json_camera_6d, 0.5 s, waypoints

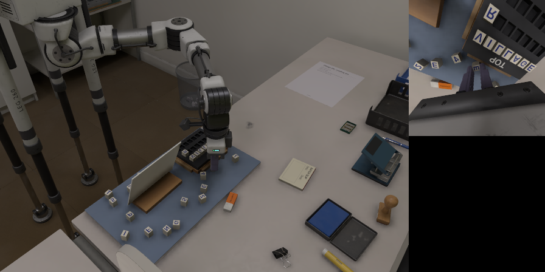R 29 81 986, -1 76 65, -1 -65 76, 15. Camera 1494, 1 -76 -65
{"arm": {"position": [0.029, 0.081, 0.986], "rotation": [-1.000, 0.001, -0.014, -0.011, -0.653, 0.757], "gripper": 0.015}}

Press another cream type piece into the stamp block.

{"arm": {"position": [0.030, 0.025, 0.959], "rotation": [-0.991, 0.081, -0.106, -0.133, -0.647, 0.751], "gripper": 0.000}}
